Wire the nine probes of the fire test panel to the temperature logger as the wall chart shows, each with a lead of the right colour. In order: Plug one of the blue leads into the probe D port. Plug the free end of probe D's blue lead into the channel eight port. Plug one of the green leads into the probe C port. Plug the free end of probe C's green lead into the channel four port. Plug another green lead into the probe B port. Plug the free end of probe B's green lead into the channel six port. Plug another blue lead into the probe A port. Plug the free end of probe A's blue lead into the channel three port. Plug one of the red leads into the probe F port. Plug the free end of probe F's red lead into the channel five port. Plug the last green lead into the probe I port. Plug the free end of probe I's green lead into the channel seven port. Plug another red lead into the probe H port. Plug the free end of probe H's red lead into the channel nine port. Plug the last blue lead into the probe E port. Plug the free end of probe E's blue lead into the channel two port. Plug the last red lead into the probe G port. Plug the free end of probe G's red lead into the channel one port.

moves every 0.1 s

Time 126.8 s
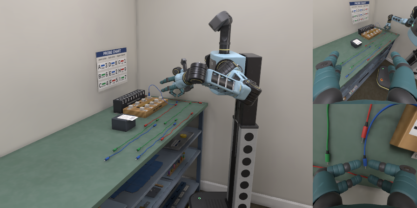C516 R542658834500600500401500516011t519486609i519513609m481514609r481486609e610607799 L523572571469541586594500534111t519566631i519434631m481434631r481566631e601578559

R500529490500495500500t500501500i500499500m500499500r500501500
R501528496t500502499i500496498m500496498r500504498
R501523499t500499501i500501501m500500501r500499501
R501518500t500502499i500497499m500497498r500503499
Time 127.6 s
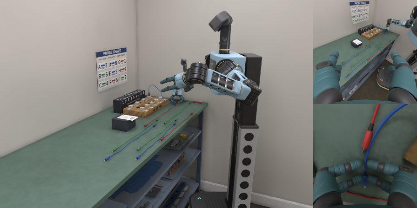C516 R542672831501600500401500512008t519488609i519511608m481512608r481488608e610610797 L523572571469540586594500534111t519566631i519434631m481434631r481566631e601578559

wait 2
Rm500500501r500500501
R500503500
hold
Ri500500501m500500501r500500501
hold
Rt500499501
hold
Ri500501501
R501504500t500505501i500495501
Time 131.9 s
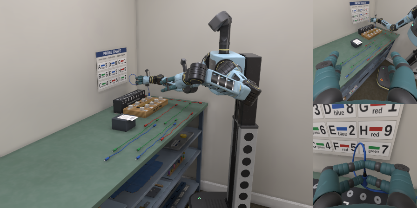C516 R454623838404506526526499597000t519495607i519505608m481510608r481490608e562620771 L523572571469541586594500534111t519566631i519434631m481434631r481566631e602578559

R497528499
R500520499
hold
hold
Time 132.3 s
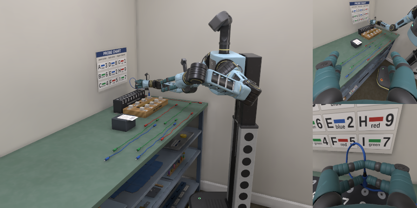C516 R453629838404505527527501596000t519495607i519505608m481510608r481490608e561620770 L523572571469540586594500534111t519566631i519434631m481434631r481566631e602578559

hold
R501500500
hold
hold
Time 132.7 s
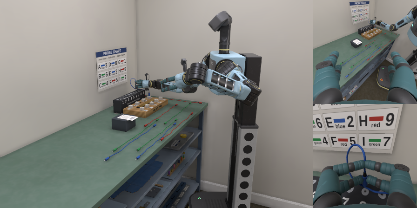C516 R453629838404505527527500596000t519495607i519505608m481510608r481490608e561620770 L523572571469540586594500534111t519566631i519434631m481434631r481566631e602578559

hold
hold
hold
hold
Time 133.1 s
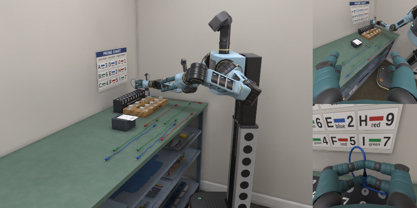C516 R453629838404505527527500596000t519495607i519505608m481510608r481490608e561620770 L523572571469540586594500534111t519566631i519434631m481434631r481566631e602578559

hold
hold
hold
hold
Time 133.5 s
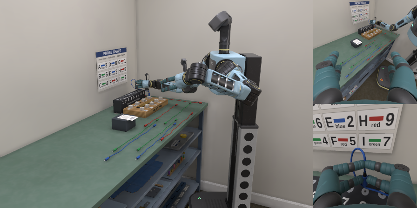C516 R453629838404505527527500596000t519495607i519505608m481510608r481490608e561620770 L523572571469540586594500534111t519566631i519434631m481434631r481566631e602578559

hold
hold
hold
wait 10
R501491501
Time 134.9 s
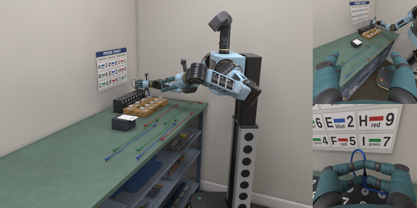C516 R453629838404505527527500596000t519495607i519505608m481510608r481490608e561620770 L523572571469541586594500534111t519566631i519434631m481434631r481566631e602578559

R501481501
R501471501
R502466500
R506468497
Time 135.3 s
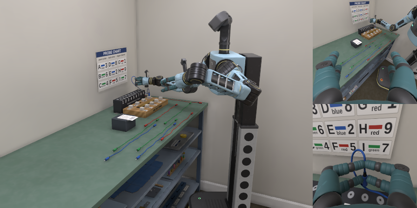C516 R453621838404505527527500596000t519495607i519505608m481510608r481490608e562620770 L523572571469541586594500534111t519566631i519434631m481434631r481566631e602578559

R510474495
R514488492
R516501492
R512516494
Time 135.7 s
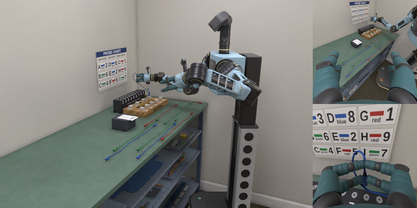C516 R457616836404506527527500596000t519495607i519505608m481510608r481490608e565623768 L523572571469540586594500534111t519566631i519434631m481434631r481566631e602578559

R507525497
R503530499
R501532500
R500529501
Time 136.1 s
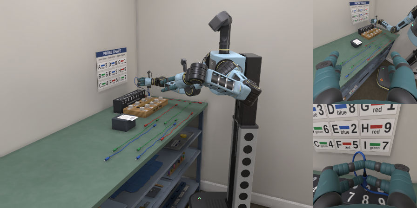C516 R458625835404505527527500596000t519495607i519505608m481510608r481490608e567625767 L523572571469540586594500534111t519566631i519434631m481434631r481566631e602578559

R499524502
R497515503
R495507505
R493502506
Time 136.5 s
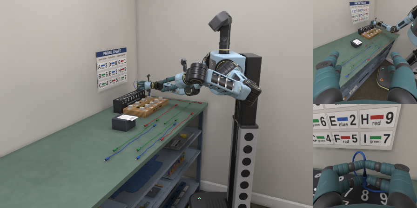C516 R457631835404505527527500596000t519495607i519505608m481510608r481490608e565624768 L523572571469540586594500534111t519566631i519434631m481434631r481566631e602578559

R492500506
R492500506
R492500506
hold
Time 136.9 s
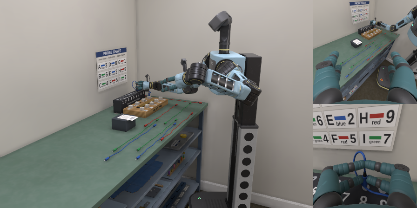C516 R454632837404505527527500596000t519495607i519505608m481510608r481490608e562621770 L523572571469540586594500534111t519566631i519434631m481434631r481566631e602578559

hold
hold
hold
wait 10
R500502501
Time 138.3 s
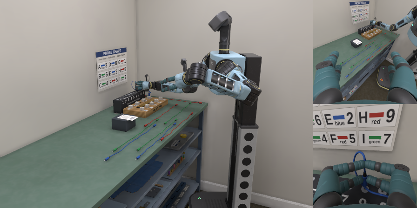C516 R453632838404505527527500596000t519495607i519505608m481510608r481490608e561620771 L523572571469540586594500534111t519566631i519434631m481434631r481566631e602578559

R500503501
R501505501
R501505500
R501506500
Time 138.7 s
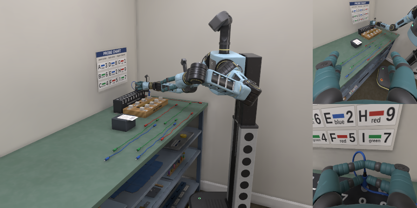C516 R453633838404505527527500596000t519495607i519505608m481510608r481490608e561620771 L523572571469540586594500534111t519566631i519434631m481434631r481566631e602578559

R501508500
R500509500
R500510501
R500510501
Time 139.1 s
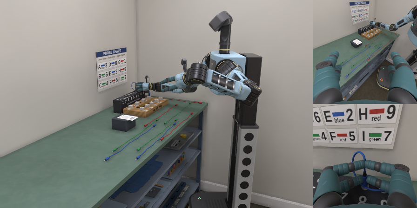C516 R453634838404505527527500596000t519495607i519505608m481510608r481490608e560619771 L523572571469540586594500534111t519566631i519434631m481434631r481566631e602578559

R501511501
R500511501
hold
R500507501
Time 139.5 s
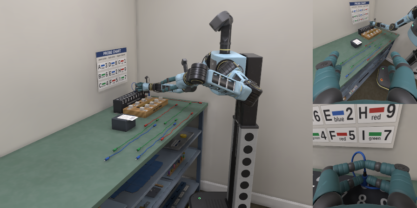C516 R453635838404505527527500596000t519495607i519505608m481510608r481490608e560618771 L523572571469540586594500534111t519566631i519434631m481434631r481566631e602578559

R500504500
R500502500
R500501500
hold
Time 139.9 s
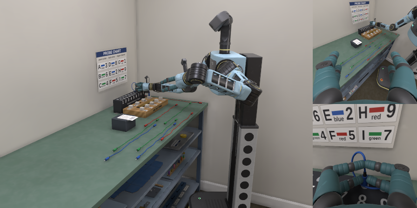C516 R453635838404506527527500596000t519495607i519505608m481510608r481490608e560619771 L523572571469540586594500534111t519566631i519434631m481434631r481566631e602578559

R500501500
hold
hold
hold
R500504501
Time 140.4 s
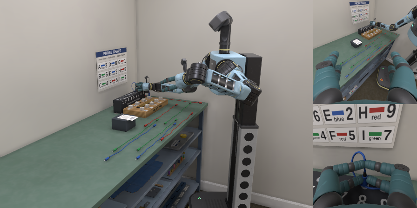C516 R453635838404505527527500596000t519495607i519505608m481510608r481490608e560619771 L523572571469540586594500534111t519566631i519434631m481434631r481566631e601578559

R500506501
R500508501
R500510501
R500511501
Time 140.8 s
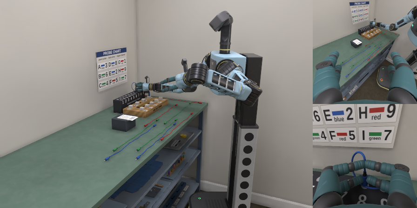C516 R453635838404505527527500596000t519495607i519505608m481510608r481490608e560618771 L523572571469540586594500534111t519566631i519434631m481434631r481566631e602578559

R500512501
R500512500
hold
R499509500
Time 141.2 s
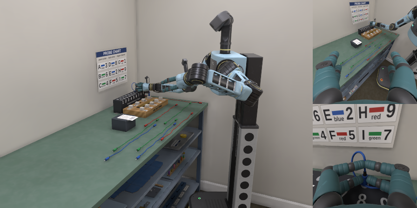C516 R454635838404505527527500596000t519495607i519505608m481510608r481490608e559618771 L524572570469540586594501534111t519566631i519434631m481434631r481566631e602578559

R499507500
R499504500
R499502500
hold
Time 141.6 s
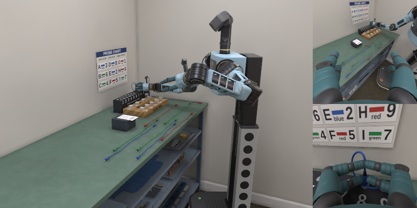C516 R453635838404506527527500596000t519495607i519505608m481510608r481490608e560619771 L523572571469540586594500534111t519566631i519434631m481434631r481566631e602578559

R500502500
hold
hold
hold
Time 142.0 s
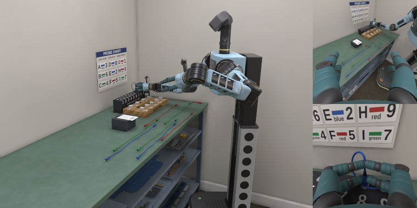C516 R453635838404505527527500596000t519495607i519505608m481510608r481490608e560619771 L523572571469540586594500534111t519566631i519434631m481434631r481566631e601578559

R500501501
R500499501
R500497501
R500495501
R501493500
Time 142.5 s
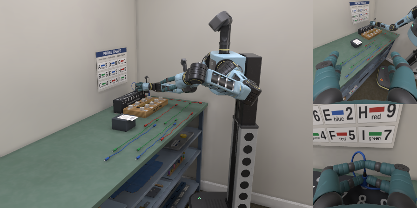C516 R453635838404506527527500596000t519495607i519505608m481510608r481490608e561619771 L523572571469541586594500534111t519566631i519434631m481434631r481566631e602578559

R501490500
R501487500
R500484500
R501486500
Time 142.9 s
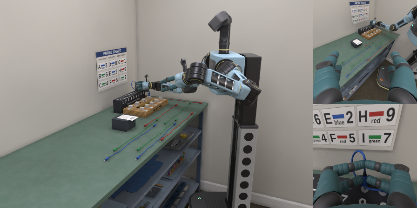C516 R453631838404505527527501596000t519495607i519505608m481510608r481490608e561620771 L523572571469541586594500534111t519566631i519434631m481434631r481566631e602578559

R501490500
R501494501
hold
hold
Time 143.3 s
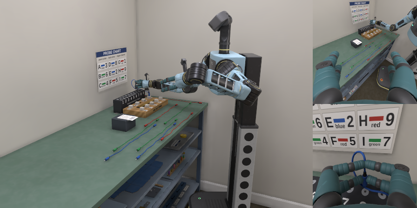C516 R453629838404505527527500596000t519495607i519505608m481510608r481490608e562620771 L523572571469541586594500534111t519566631i519434631m481434631r481566631e602578559

hold
hold
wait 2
R501491500
R501481500
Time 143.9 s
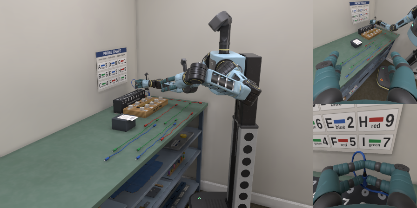C516 R453628838404505527527500596000t519495607i519505608m481510608r481490608e562620771 L523572571469541586594500534111t519566631i519434631m481434631r481566631e602578559

R501471500
R501466501501500500500
R497468503
R493474506
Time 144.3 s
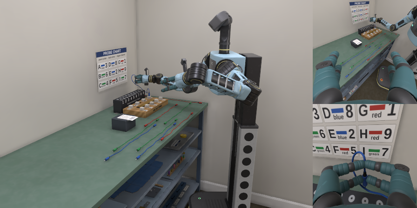C516 R453617838404505527527500596000t519495607i519506608m481510608r481490608e562620772 L523572571469540586594500534111t519566631i519434631m481434631r481566631e602578559

R489488509
R488503510
R492517508
R496526504
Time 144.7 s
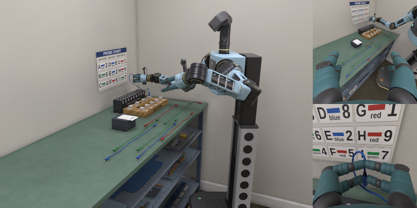C516 R449617841404505527527499596000t519495607i519506608m481510608r481490608e558616775 L523572571469540586594500534111t519566631i519434631m481434631r481566631e602578559

R500531501
R501531500
R502528500
R503523499
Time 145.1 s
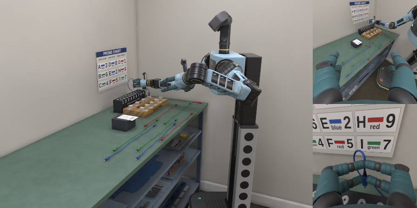C516 R449629841404505527527500596000t519495607i519506608m481510608r481490608e557614774 L523572571469540586594500534111t519566631i519434631m481434631r481566631e602578559

R505515497
R508508496
R510502495
R510500494
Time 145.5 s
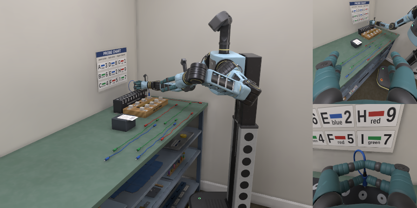C516 R451632840404505527527500596000t519495607i519506608m481510608r481490608e558616773 L523572571469541586594500534111t519566631i519434631m481434631r481566631e602578559

R510499494
R509499494
R507499496
hold
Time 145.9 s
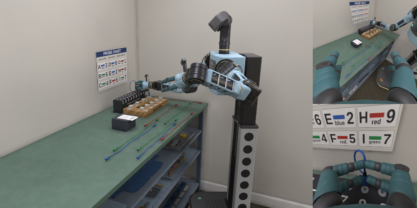C516 R453631838404505527527500596000t519495607i519506608m481510608r481490608e562620771 L523572571469540586594500534111t519566631i519434631m481434631r481566631e602578559

hold
hold
R501502501
R501503501
R501505501499500500500
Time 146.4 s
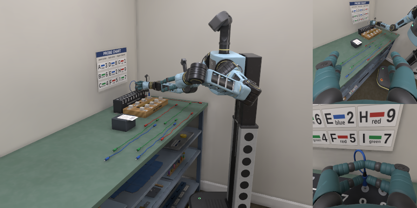C516 R453632838404505527527500596000t519495607i519506608m481510608r481490608e562620771 L523572571469541586594500534111t519566631i519434631m481434631r481566631e602578559

R501505501
hold
hold
hold
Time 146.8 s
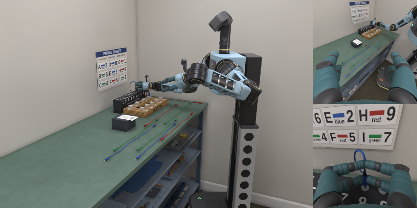C516 R453633838404506527527500596000t519495607i519506608m481510608r481490608e561620771 L523572571469540586594500534111t519566631i519434631m481434631r481566631e602578559

R501502501
hold
hold
R501505500
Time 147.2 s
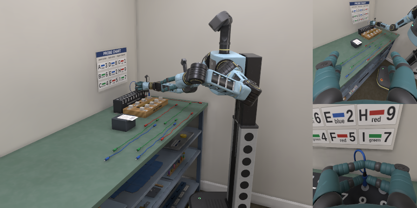C516 R453633838404506527527500596000t519495607i519506608m481510608r481490608e561620771 L523572571469540586594500534111t519566631i519434631m481434631r481566631e602578559

R501508500
R501511500
R501510501
R501511501
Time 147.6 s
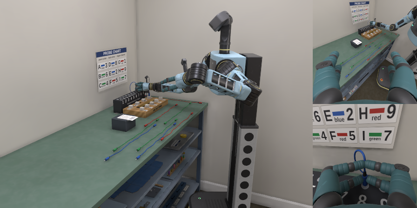C516 R454634838404505527527500596000t519495607i519506608m481510608r481490608e561619771 L523572571469540586594500534111t519566631i519434631m481434631r481566631e602578559

R500512501
R500512501
hold
R500506501
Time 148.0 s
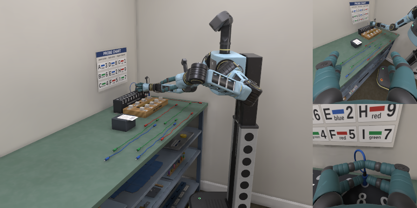C516 R454636838404505527527500596000t519495607i519506608m481510608r481490608e560619771 L523572571469540586594500534111t519566631i519434631m481434631r481566631e602578559

R500504501
R500502501
R500501501
R500500501500500501500
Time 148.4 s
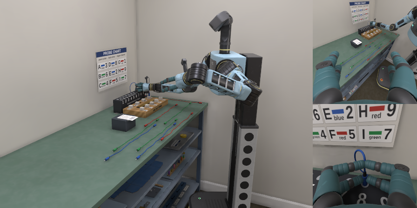C516 R454636838404506527527500596000t519495607i519506608m481510608r481490608e561619771 L523572571469540586594500534111t519566631i519434631m481434631r481566631e602578559

hold
hold
hold
R501500501
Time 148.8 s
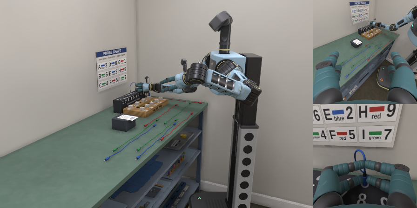C516 R454635838404505527527500596000t519495607i519506608m481510608r481490608e561619771 L523572571469540586594500534111t519566631i519434631m481434631r481566631e601578559

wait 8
Rt500506495i500488490m500488490r500513490
R500501501t500498499i500498496m500496496r500504496
Rt500489501i500509500m500505500r500495500
Rt500488502i500513501m500508501r500492501
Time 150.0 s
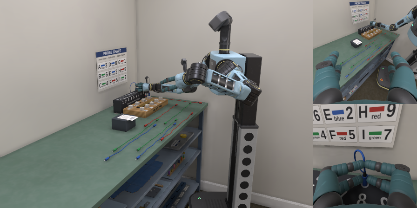C516 R454635838404505527527500596000t519492607i519507607m481511608r481489608e561619771 L523572571469540586594500534111t519566631i519434631m481434631r481566631e602578559

Rt500488502i500514502m500509501r500491501
Rt500494501i500508501
R501500500i500503501m500503501r500498501
Rt500501500
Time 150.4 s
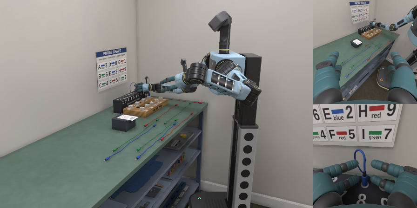C516 R453636838404505527527500596022t519481609i519519609m481519609r481481609e560619771 L523572571469541586594500534111t519566631i519434631m481434631r481566631e602578559

R505498499t500501500m500499500r500501500
R511495498
R517492496
R522489494
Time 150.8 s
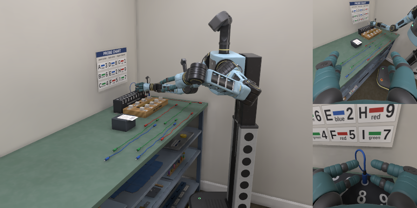C516 R456635837404505527527500596021t519482609i519519609m481519609r481481609e563622770 L523572571469541586594500534111t519566631i519434631m481434631r481566631e602578559

R527484492
R531478491
R529469488501499500500
R523459484503498499500
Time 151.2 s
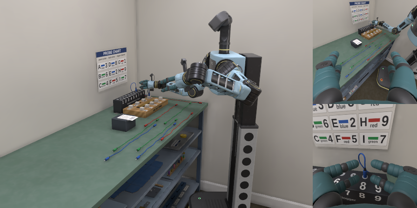C516 R465628834404506527527500596021t519482609i519519609m481519609r481481609e573628767 L523572571469540586594500534111t519566631i519434631m481434631r481566631e602578559

R513452474509494497500
R504448462516489495500
R502450451524483493500
R504454443530477492500
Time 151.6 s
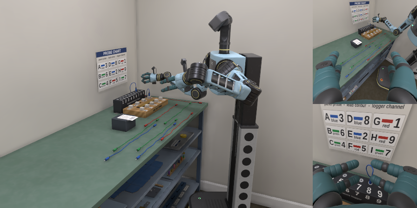C516 R468612823402507519517484597021t519482609i519519609m481519609r481481609e579630766 L523572571469540586594500534111t519566631i519434631m481434631r481566631e602578559

R510461439534473492500e522496524
R514469437537469493500e523493529
R518478436538467495500
R519486435537465497500
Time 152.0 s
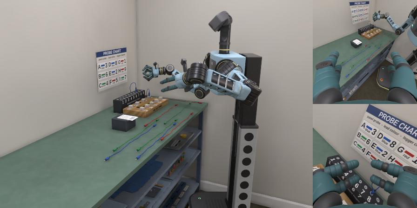C516 R472601801401514492485446583021t519482609i519519609m481519609r481481609e586628774 L523572571469540586594500533111t519566631i519434631m481434631r481566631e602578559

R519493434536463499500
R519498433535462501500
R519503433535462503500
R519507433534461504500
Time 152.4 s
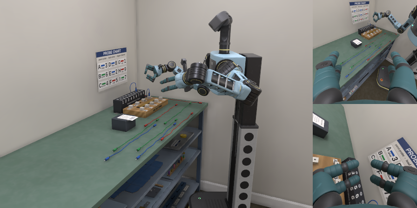C516 R479600778411524461459419542021t519482609i519519609m481519609r481481609e591624782 L523572571469540586594500534111t519566631i519434631m481434631r481566631e602578559

R518511434534461505500
R518514434533461506500
R517517435533461507500
R516520436532460507500e477486512
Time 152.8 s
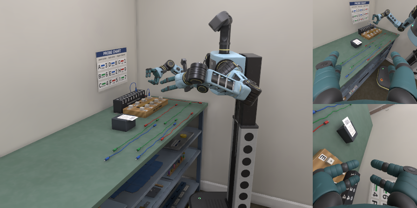C516 R485605755432539438458410489021t519482609i519519609m481519609r481481609e589620788 L523572571469541586594500534111t519566631i519434631m481434631r481566631e602578559

R516522437532460507500
R515524439531460507500
R516526441532461508500
R516527444532461508500
